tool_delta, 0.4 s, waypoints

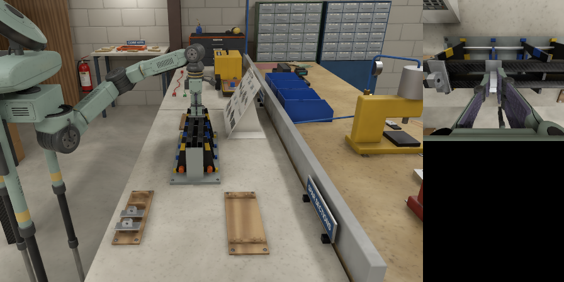R -68 456 1324, 0 100 0, 0 0 -100, 11. Base. Camera 643, 0 41 91, 100 1 0

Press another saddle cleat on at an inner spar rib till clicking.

R500500500501500500515 B500500500
